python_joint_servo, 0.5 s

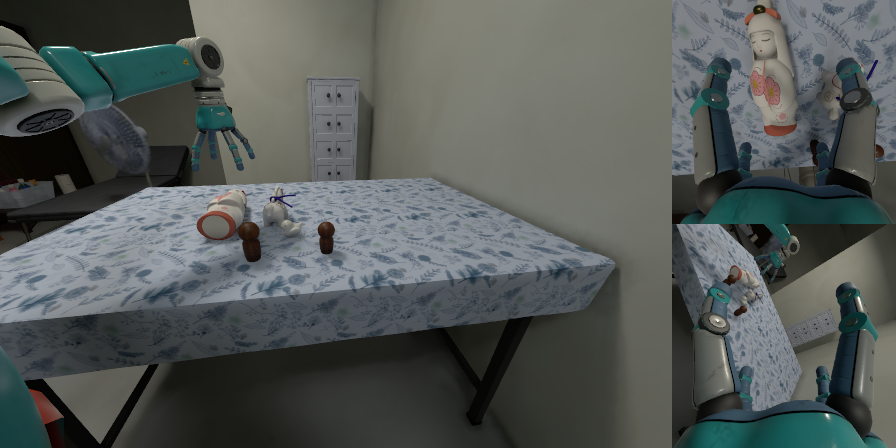R joints 31 42 -16 131 94 -45 54, 390 -73 324, 20 98 -7, 95 -18 25, 126, tips 0 -73 123, 72 0 123, 0 72 123, -72 0 123. L joints 35 72 -6 69 -115 102 -14, 459 641 172, 9 6 -99, 99 -9 8, 126, tips 0 72 123, 73 0 123, 0 -73 123, -73 0 123. Torso joints 365. Camera 151 56 270, 72 55 -42, 60 -80 0
right.servo_j([0.540, 0.740, -0.272, 2.279, 1.632, -0.792, 0.944])
right.gripper.move(0.126)
right.move_thumb(0.000, -0.073, 0.123)
right.move_index(0.072, 0.000, 0.123)
right.move_middle(0.000, 0.072, 0.123)
right.move_ring(-0.072, 0.000, 0.123)
left.servo_j([0.612, 1.257, -0.103, 1.210, -2.006, 1.788, -0.244])
left.gripper.move(0.126)
left.move_thumb(0.000, 0.072, 0.123)
left.move_index(0.073, 0.000, 0.123)
left.move_middle(0.000, -0.073, 0.123)
left.move_ring(-0.073, 0.000, 0.123)
torso.move(0.365)

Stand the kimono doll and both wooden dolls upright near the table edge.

right.servo_j([0.543, 0.740, -0.271, 2.279, 1.633, -0.793, 0.946])
left.servo_j([0.652, 1.227, -0.153, 1.098, -2.014, 1.773, -0.290])
left.move_thumb(0.000, 0.073, 0.123)
